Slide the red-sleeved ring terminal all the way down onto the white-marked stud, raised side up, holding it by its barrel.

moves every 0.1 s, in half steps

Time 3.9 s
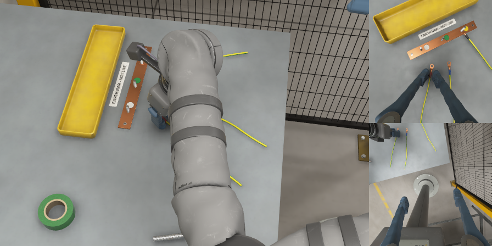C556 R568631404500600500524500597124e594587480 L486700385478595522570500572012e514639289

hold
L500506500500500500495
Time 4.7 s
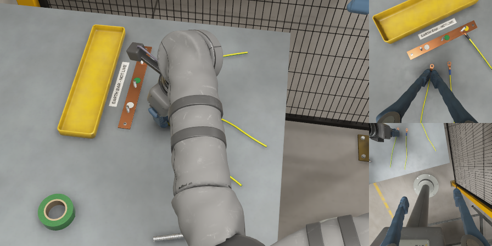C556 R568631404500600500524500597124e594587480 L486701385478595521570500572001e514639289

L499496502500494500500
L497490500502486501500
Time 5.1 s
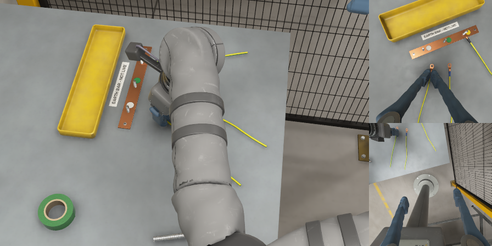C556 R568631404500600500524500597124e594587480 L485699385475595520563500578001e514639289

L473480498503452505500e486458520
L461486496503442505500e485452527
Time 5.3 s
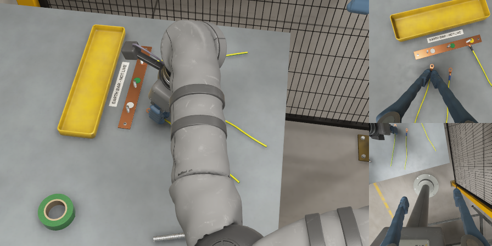C556 R568631404500600500524500597124e594587480 L483697385471594517551500586001e513636291

L454494493503436505500e486450532
L450498492502436507500e486450538
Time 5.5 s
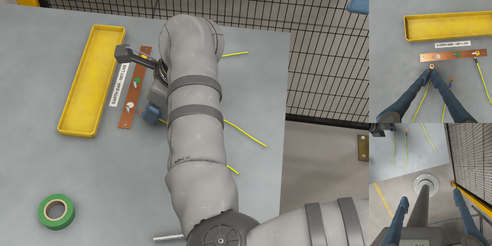C556 R568631404500600500524500597124e594587480 L479697385467594512535500594001e512632293

L455504491502440507500e489458541
L462510492500450506500e493466539
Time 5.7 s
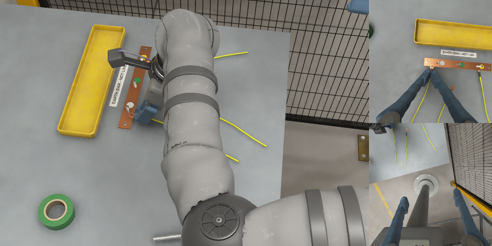C556 R568631404500600500524500597124e594587480 L475697384464593507518500598001e511628297

L474512494499466504500e496476530
L484514497e497484519
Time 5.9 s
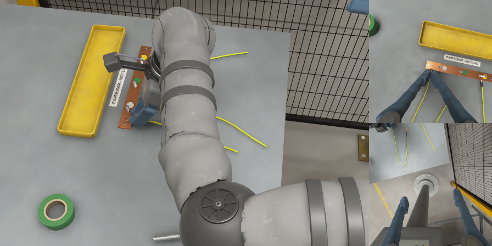C556 R568631404500600500524500597124e594587480 L473698384462593503509500600001e510626299

L493512499e498488509
L497510500e499490504
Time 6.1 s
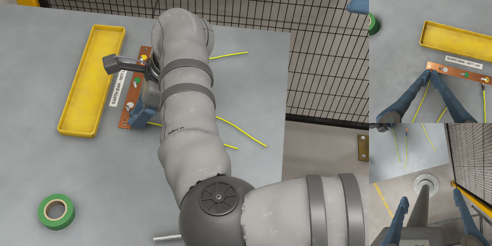C556 R568631404500600500524500597124e594587480 L473700383462592502507500600001e510625301

Le499492502
hold
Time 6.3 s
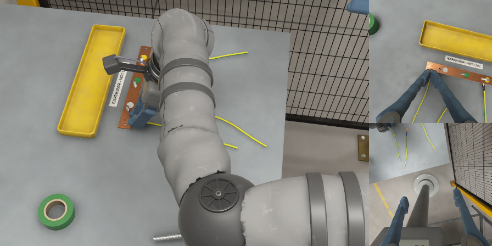C556 R568631404500600500524500597124e594587480 L472700384462592502507501600001e510624301

L500502500
hold
hold
L500500500500500500504
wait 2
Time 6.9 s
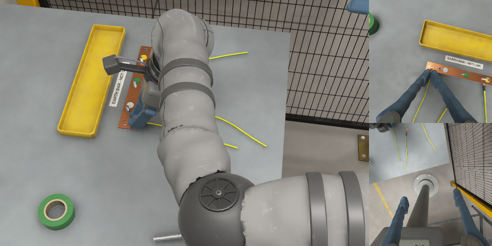C556 R568631404500600500524500597124e594587480 L472700384462592502507501600001e510624301

hold
hold
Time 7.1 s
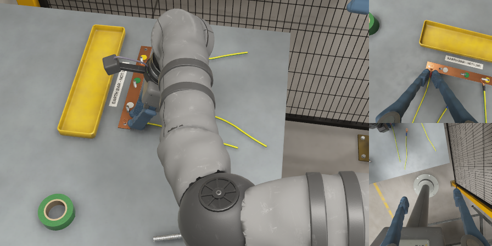C556 R568631404500600500524500597124e594587480 L472700384462592502507501600010e510624301

hold
hold
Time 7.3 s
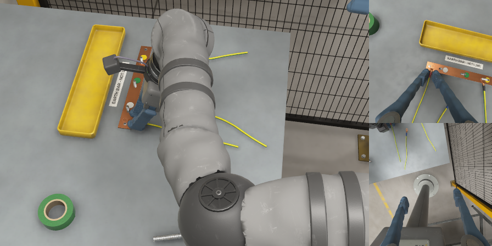C556 R568631404500600500524500597124e594587480 L472700384462592502507501600010e510624301

L490500499502500501500
L482500500
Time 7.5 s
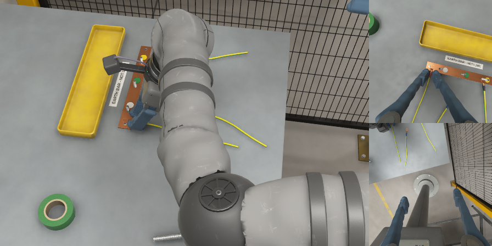C556 R568631404500600500524500597124e594587480 L472700384462592502507500600010e510624301

L480502502
hold
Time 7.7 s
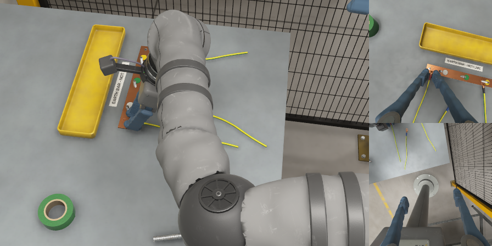C556 R568631404500600500524500597124e594587480 L470700384461592503507500600010e510624301

hold
hold
